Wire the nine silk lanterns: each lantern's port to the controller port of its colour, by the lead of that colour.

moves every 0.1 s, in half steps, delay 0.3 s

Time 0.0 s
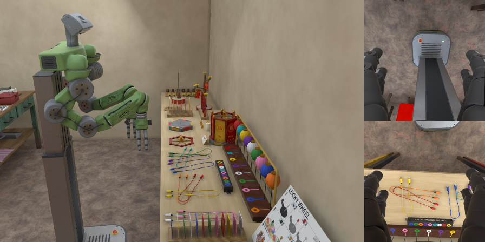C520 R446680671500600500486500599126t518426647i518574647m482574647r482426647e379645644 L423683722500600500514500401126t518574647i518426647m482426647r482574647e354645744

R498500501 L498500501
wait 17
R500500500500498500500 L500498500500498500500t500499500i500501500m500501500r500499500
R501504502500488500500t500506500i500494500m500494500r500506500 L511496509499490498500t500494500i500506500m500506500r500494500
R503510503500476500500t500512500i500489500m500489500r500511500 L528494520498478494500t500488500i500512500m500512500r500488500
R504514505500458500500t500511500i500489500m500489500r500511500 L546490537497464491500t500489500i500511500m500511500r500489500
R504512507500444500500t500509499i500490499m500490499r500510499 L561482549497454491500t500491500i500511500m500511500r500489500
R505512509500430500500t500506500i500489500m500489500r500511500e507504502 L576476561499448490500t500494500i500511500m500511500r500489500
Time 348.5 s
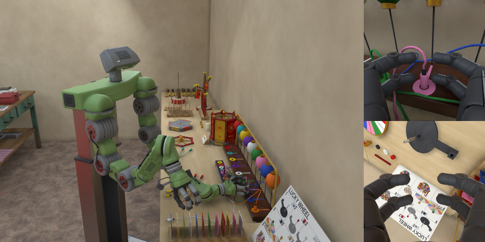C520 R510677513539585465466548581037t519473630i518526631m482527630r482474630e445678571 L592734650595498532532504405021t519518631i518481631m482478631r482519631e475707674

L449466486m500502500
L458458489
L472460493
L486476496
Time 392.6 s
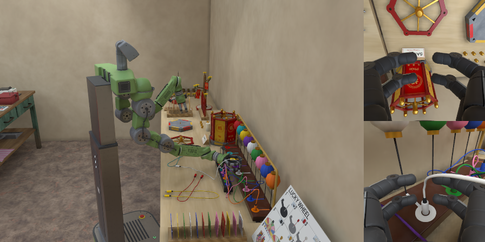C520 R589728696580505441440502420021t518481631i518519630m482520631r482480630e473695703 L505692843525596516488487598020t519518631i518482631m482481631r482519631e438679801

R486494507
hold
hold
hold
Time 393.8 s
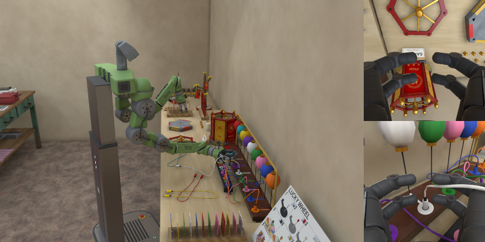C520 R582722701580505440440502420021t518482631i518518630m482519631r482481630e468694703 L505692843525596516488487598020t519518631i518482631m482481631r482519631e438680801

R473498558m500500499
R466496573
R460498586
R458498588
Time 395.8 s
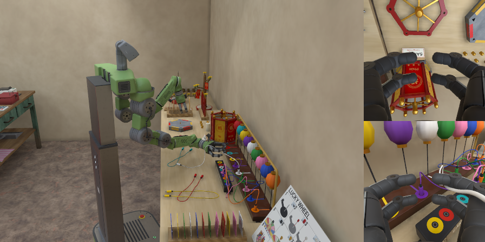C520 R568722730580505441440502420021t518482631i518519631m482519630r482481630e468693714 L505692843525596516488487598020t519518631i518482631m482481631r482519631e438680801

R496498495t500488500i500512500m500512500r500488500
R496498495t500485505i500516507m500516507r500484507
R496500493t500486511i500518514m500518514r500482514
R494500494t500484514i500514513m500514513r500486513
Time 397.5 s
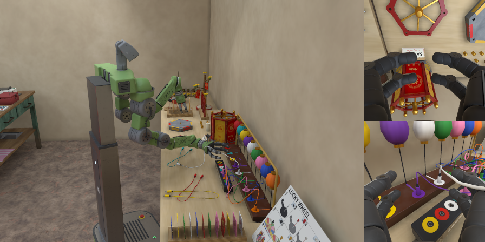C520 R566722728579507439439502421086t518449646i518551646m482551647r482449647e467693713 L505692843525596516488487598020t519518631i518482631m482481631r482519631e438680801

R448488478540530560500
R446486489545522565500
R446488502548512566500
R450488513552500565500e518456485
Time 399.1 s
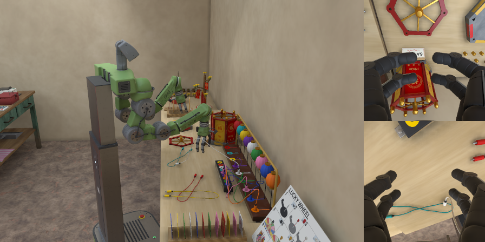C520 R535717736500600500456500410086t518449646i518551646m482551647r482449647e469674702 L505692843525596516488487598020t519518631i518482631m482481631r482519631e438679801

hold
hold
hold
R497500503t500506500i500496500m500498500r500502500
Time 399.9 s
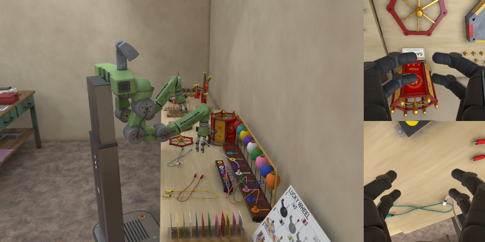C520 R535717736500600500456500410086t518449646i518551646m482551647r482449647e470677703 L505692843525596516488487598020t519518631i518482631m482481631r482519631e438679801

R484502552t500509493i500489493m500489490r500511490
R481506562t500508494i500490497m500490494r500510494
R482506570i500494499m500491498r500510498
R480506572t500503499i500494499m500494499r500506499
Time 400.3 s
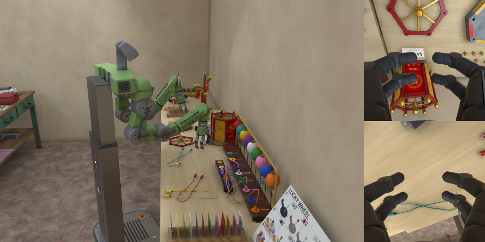C520 R533718743500600500456500410052t518464636i518532634m482535637r482465637e470678705 L505692843525596516488487598020t519518631i518482631m482481631r482519631e438679801

R480506570t500503500i500495500m500495500r500505500e507498532
R482506563t500506500i500495500m500495500r500505500
R484504552
R487502536t500504500
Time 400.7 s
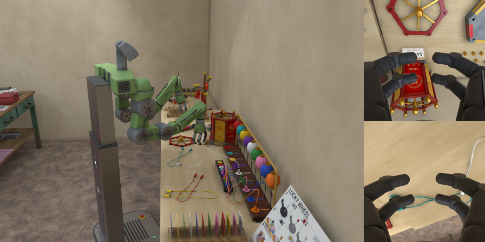C520 R529720758499600499456499410035t518472631i518523631m482524631r482477631e472679712 L505692843525596516488487598020t519518631i518482631m482481631r482519631e438679801

R493500522t500503500
R497500510t500499500i500499500m500499500r500501500
R498500501t500502498i500494497m500494497r500506497
Rt500502500i500501500m500500501r500499500
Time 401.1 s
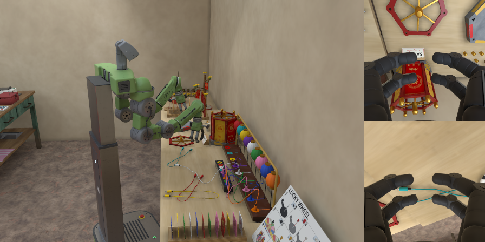C520 R526721769499600499456499410025t518478631i518519631m482519631r482481631e473679717 L505692844525596516488487598020t519518631i518482631m482481631r482519631e438679801

Ri500502500m500501500r500498500
Ri500503501m500503501r500497501
hold
R496502501500506500500
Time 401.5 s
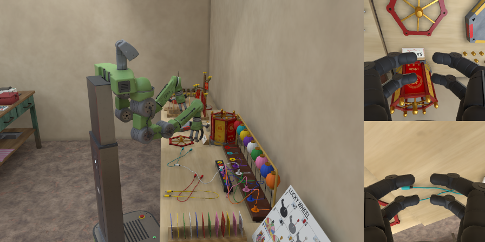C520 R526721771500600500456499410020t518480630i518516629m482516629r482484629e473679718 L505692844525596516488487598020t519518631i518482631m482481631r482519631e438679801

R493510504500514500500
R491518510500526500500
R487520513500540500500
R484520516499554498500
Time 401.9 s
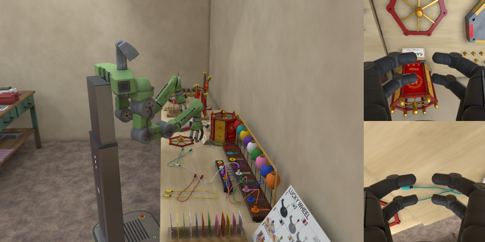C520 R526722771499600500454500411021t518481631i518518630m482518630r482482630e473679718 L505692844525596516488487598020t519518631i518482631m482481631r482519631e438679801

R481522519497564499500
R481524524498570501500
R479522526500572500500
R479524526501572497500
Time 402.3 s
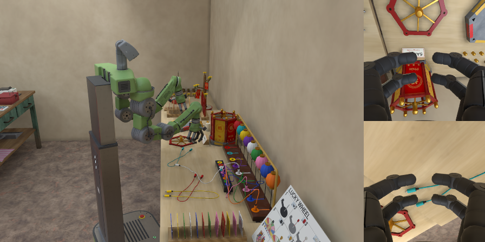C520 R523726774500600499431499428021t518481631i518518630m482519630r482482630e473683719 L505692844525596516488487598020t519518631i518482631m482481631r482519631e438679801

R479524526501574497500
R479524526502574499500
R479524526502574499500
R482522521502570499500
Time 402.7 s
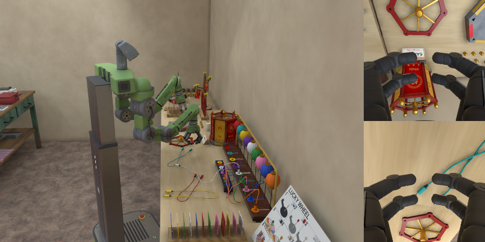C520 R519731779500600499404499472021t518481631i518518630m482519630r482482630e472689722 L505692844525596516488487598020t519518631i518482631m482481631r482519631e438679801

R486518515502560499500
R491518511502544499500
R494518506502528499500
R495512504502514499500
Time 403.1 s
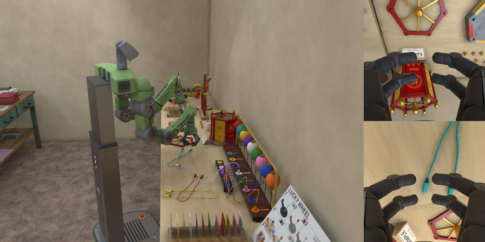C520 R515736785500600499402500520021t518481631i518518630m482519630r482482630e471694725 L505692844525596516488487598020t519518631i518482631m482481631r482519631e438679801

hold
hold
R499500496
hold
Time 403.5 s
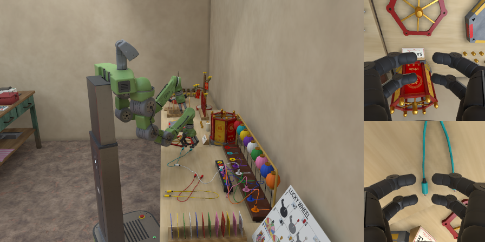C520 R514740787500600500412500547021t518481631i518518630m482519630r482482630e470697726 L505692844525596516488487598020t519518631i518482631m482481631r482519631e438679801

R501510496498498501500
R501528496499492503500
R501540496501490502500
R501538497
R499530498
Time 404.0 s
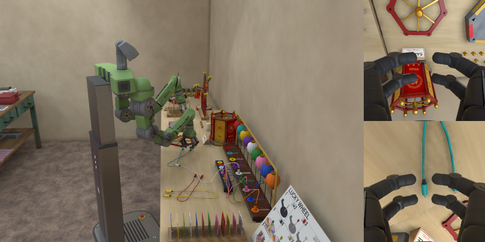C520 R514742787500600500411500546021t518481631i518518630m482519630r482482630e470697726 L505692844525596516488487598020t519518631i518482631m482481631r482519631e438679801

R499520498
R497512499
hold
hold
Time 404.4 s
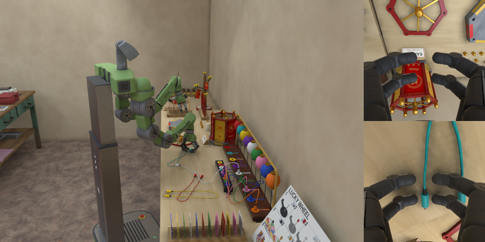C520 R514750787499600500410499543021t518481631i518518630m482519630r482482630e470699725 L505692844525596516488487598020t519518631i518482631m482481631r482519631e438679801

R499502496t500503500i500498500m500498500r500502500
Rt500506500i500496500m500495500r500505500
Ri500496500
Ri500496500m500495500r500504500
Rt500502501i500496501m500496501r500504501
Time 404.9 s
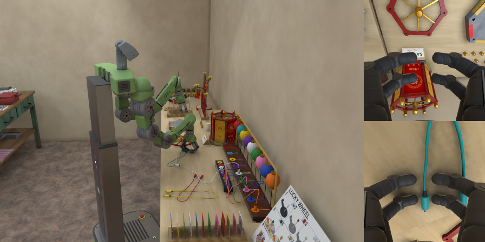C520 R514751787499600500410499543019t518483630i518518630m482518630r482482630e470700725 L505692844525596516488487598020t519518631i518482631m482481631r482519631e438679801

Rt500502501i500496501m500496501r500504501
Rt500503500i500495500m500501500r500499500
Rt500504500i500495500
Rt500504500i500495500
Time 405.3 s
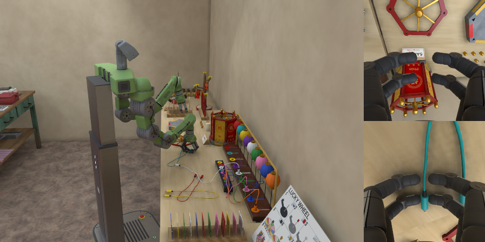C520 R514751787499600500410499543009t518488631i518513631m482513631r482487631e470700724 L505692844525596516488487598020t519518631i518482631m482481631r482519631e438679801

Rt500504500i500495500
Rt500504500i500495500
Rt500502500i500497500
Rt500508494i500486491m500486493r500514493
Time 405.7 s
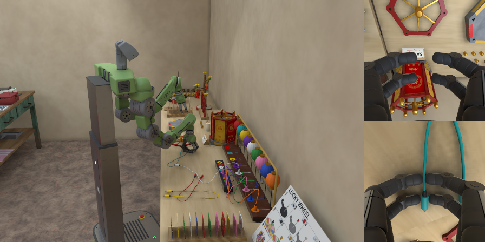C520 R514751787499600500410499543001t518492631i518508631m482514630r482486630e470700724 L505692844525596516488487598020t519518631i518482631m482481631r482519631e438679801

Rt500517486i500474478m500474481r500526482
Rt500523479i500467467m500468472r500532472
Rt500522482i500468470r500531474
Rt501519485i500470472m500469475
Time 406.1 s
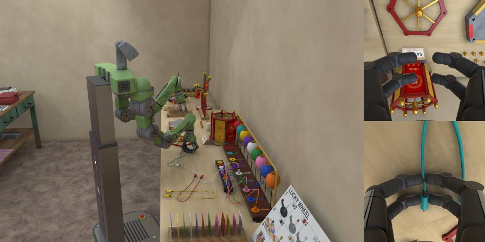C520 R514751787499600500410499543000t518493630i518507630m482512629r482488629e470700725 L505692844525596516488487598020t519518631i518482631m482481631r482519631e438679801

Rr500530475
hold
Rt500520484r500531475
hold
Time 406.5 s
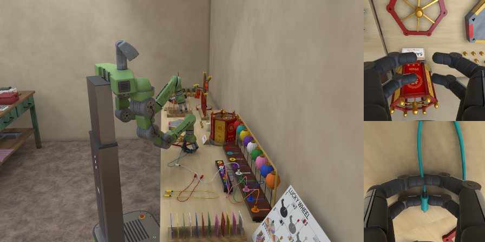C520 R514751787499600500410499543000t518496628i518504629m482511628r482489628e470700724 L505692844525596516488487598020t519518631i518482631m482481631r482519631e438679801

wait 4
R499494498
R499486498
R499472498
R497460499
R497450499
R500446500
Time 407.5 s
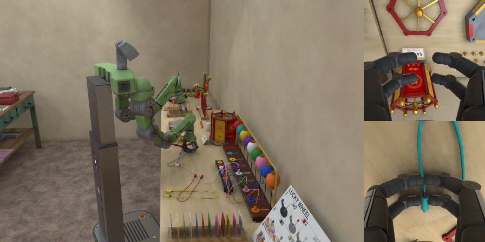C520 R514750787499600500410499543000t519496628i518505629m482511628r482489628e470700724 L505692844525596516488487598020t519518631i518482631m482481631r482519631e438679801

R500464500
R499486498
hold
hold
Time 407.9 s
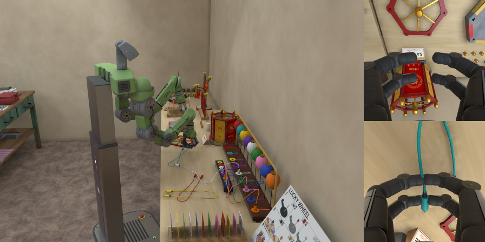C520 R514740787500600500410499543000t519496628i518505629m482511628r482489628e471696725 L505692844525596516488487598020t519518631i518482631m482481631r482519631e438679801

hold
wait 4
R503478490497500499500
R509456482494498494500
R521444463483494487500i500469471
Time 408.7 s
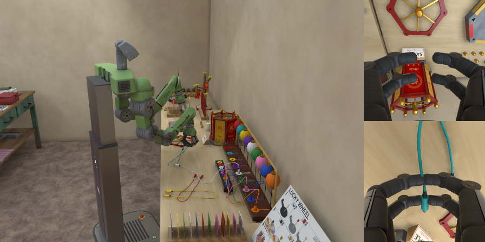C520 R514739787499600500410499543000t519496628i518505629m482511628r482489628e471696726 L505692844525596516488487598020t519518631i518482631m482481631r482519631e438679801

R534446440470488481500
R549450415461482478500
R560458399454478476500
R565466389450478477500
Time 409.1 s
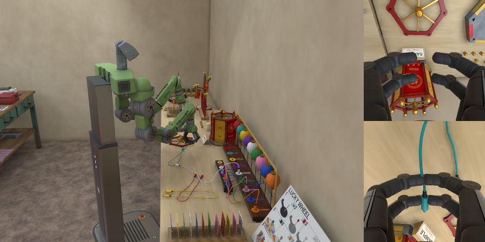C520 R518730781506599492409509540000t519496628i518505629m482511628r482489628e471691726 L505692844525596516488487598020t519518631i518482631m482481631r482519631e438679801

R566474384449480480500
R563480383447480482500
R563484381444480485500
R561488382439482489500
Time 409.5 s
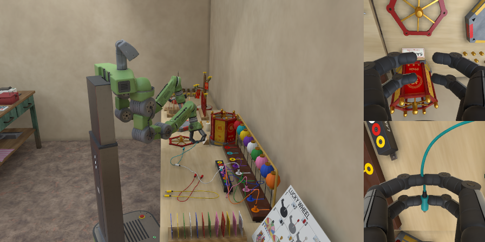C520 R531722759526589463408534519000t519496628i518505629m482511628r482489628e470683723 L505692844525596516488487598020t519518631i518482631m482481631r482519631e438679801

R560492380434482493500
R560496380429480497500
R559500382423478503500
R555506395419480511500
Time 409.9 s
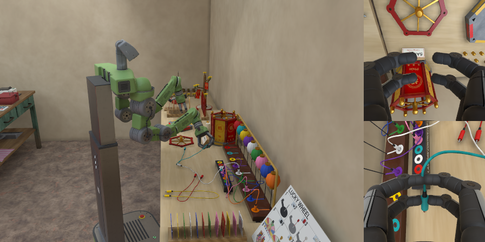C520 R546718734541565436411545489000t519496628i518505629m482511628r482489628e469684717 L505692843525596516488487598020t519518631i518482631m482481631r482519631e438679801

R549510409420482515500
R537514435429484516500
R526518459444488515500
R517522475463492510500
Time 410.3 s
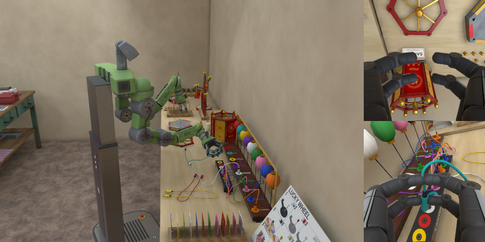C520 R559717710549525417414525456000t519496628i518505629m482511628r482489628e470690712 L505692843525596516488487598020t519518631i518482631m482481631r482519631e438679801

R509522484483496506500
R503516490494498502500
hold
hold
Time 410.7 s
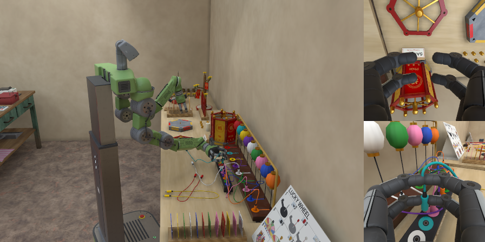C520 R564720702554500416416499446000t519496628i518505629m482511628r482489628e472694711 L505692843525596516488487598020t519518631i518482631m482481631r482519631e438679801

hold
hold
hold
hold
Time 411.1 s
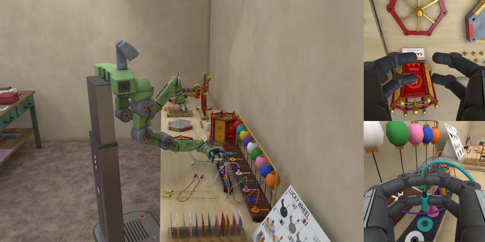C520 R565722701555499416416498445000t519496628i518505629m482511628r482489628e473694711 L505692843525596516488487598020t519518631i518482631m482481631r482519631e438679801

hold
hold
R496516501
R496532501
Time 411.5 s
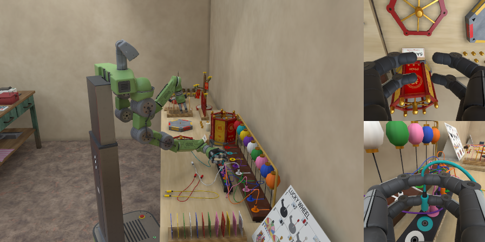C520 R565722701555499416416498445000t519496628i518505629m482511628r482489628e473694711 L505692843525596516488487598020t519518631i518482631m482481631r482519631e438679801

R498532501
R499524498
R499518498
R497514499
